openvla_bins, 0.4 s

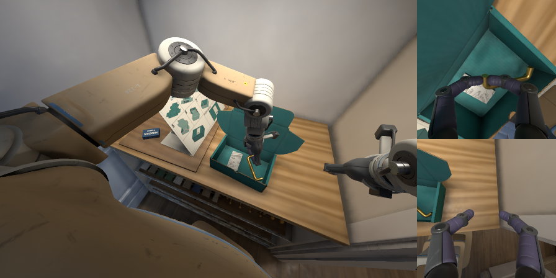R 357 91 347, 43 26 86, 86 18 -48, 47, tips 0 -32 146, 0 31 147. L 184 79 591, 18 62 77, 19 74 -64, 5, tips 0 9 129, 0 -12 129. Base. Head 32 49. Camera 568, 0 -65 -76

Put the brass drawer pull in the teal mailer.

128 128 128 128 128 128 95 128 128 128 128 128 128 128 149 153 128 128 128 0 128 128 128 128 128 128 128 128 128 128 128
